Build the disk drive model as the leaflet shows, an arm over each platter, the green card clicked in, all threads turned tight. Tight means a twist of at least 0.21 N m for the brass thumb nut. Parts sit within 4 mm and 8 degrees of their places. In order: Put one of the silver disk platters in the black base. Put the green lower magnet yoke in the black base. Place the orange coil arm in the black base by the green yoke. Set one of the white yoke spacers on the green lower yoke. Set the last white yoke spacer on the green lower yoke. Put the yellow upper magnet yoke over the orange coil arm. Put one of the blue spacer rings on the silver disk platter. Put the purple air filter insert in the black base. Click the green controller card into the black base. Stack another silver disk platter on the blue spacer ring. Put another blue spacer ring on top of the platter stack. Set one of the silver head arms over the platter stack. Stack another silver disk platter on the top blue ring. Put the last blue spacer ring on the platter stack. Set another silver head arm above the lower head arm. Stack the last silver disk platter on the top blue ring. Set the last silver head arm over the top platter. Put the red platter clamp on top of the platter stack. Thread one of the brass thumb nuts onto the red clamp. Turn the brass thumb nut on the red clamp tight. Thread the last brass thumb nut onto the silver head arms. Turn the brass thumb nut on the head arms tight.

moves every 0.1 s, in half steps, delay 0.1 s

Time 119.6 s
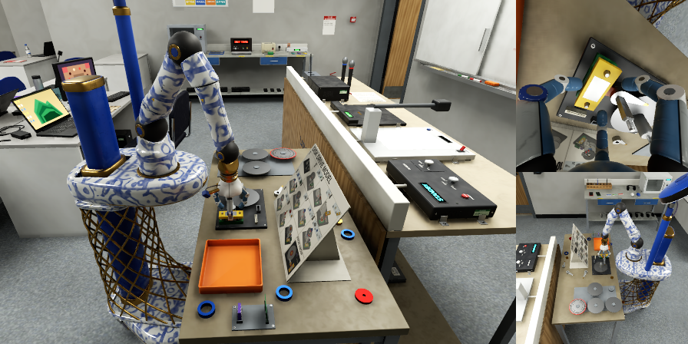C528 R477659485499599512496488599064t500460641i535520641m465520641e447522488

R499412502t500502499
R500424500t500500499
R501452498
R501476498
hold
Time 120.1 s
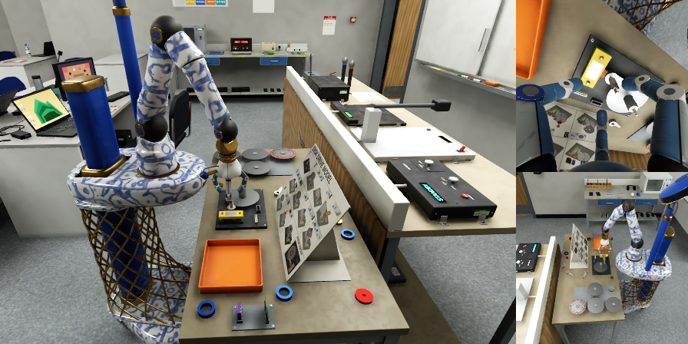C528 R477643485499599512496488599063t500461641i534520641m466519641e435514497

hold
hold
B501498500
B506490500
B512479500
B519469500
